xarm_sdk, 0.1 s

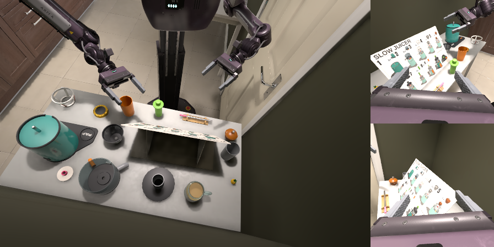R 329 -224 1049, 78 58 -24, 62 -72 30, 110. L 277 128 1050, 42 -80 -43, -91 -38 -17, 110. Base. Camera 758 -148 1606, -44 18 -88, 18 98 11
right.set_servo_cartesian([328.6, -223.5, 1049.1, 128.9, -67.2, 89.7])
right.set_gripper_position(850)
left.set_servo_cartesian([276.7, 128.0, 1050.4, -158.6, -62.2, -86.3])
left.set_gripper_position(850)
base.move(0.0, 0.0, 0.0)

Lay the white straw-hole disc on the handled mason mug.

right.set_servo_cartesian([341.0, -249.3, 1044.0, 132.9, -64.6, 82.1])
left.set_servo_cartesian([276.8, 127.9, 1050.5, -158.4, -62.2, -86.5])
